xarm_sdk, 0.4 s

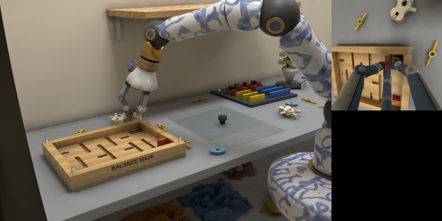R 479 426 87, 25 25 -94, -47 -81 -34, 6, tips 0 -11 146, 10 7 146, -8 5 146. Base. Camera -445 884 433, 80 -50 -32, -54 -84 -3
arm.set_servo_cartesian([478.6, 425.9, 87.0, -160.0, -5.2, -32.1])
arm.set_gripper_position(34)
arm.move_thumb(0.0, -11.3, 146.1)
arm.move_index(9.5, 6.9, 146.3)
arm.move_middle(-8.0, 5.1, 145.7)
base.move(0.0, 0.0, 0.0)

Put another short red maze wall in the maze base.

arm.set_servo_cartesian([478.1, 424.2, 58.2, -160.8, -4.1, -29.5])
arm.set_gripper_position(0)
arm.move_thumb(-1.0, -0.4, 140.2)
arm.move_index(-3.3, -3.2, 137.9)
arm.move_middle(0.9, 1.0, 140.7)
base.move(0.0, 0.1, 0.0)
